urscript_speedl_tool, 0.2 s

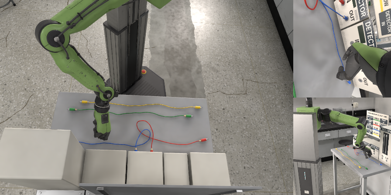R -144 969 318, -48 87 -14, 44 10 -89, 14, tips 17 26 106, 17 67 108, 6 43 74, -10 40 66. Base. Camera 1008, 8 88 46, 100 -9 0

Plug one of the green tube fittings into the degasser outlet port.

speedl(in_tool([-0.057, -0.142, 0.049, 0.30, -0.17, 0.57]), a=5)
rq_move(216)
set_thumb([0.000, 0.000, 0.000])
set_index([0.000, 0.000, 0.000])
set_middle([0.000, 0.000, 0.000])
set_ring([0.000, 0.000, 0.000])
set_base([0.000, 0.000, 0.00])
